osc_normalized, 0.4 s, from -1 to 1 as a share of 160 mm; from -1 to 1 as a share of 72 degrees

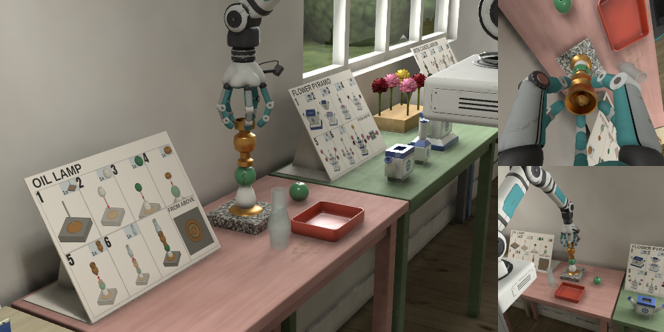R 684 -11 263, 0 0 -100, -11 99 0, 61, tips 0 -38 146, 37 -12 147, 22 31 147, -23 31 147, -37 -12 147. Camera -245 1483 687, 50 -81 -29, -85 -52 -1

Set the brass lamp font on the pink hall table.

[-0.003, 0.000, -0.001, -0.002, 0.000, -0.618, 0.23, 0.000, 0.000, 0.000, 0.000, 0.000, 0.000, 0.000, 0.000, 0.000, 0.000, 0.000, 0.000, 0.000, 0.000, 0.000]
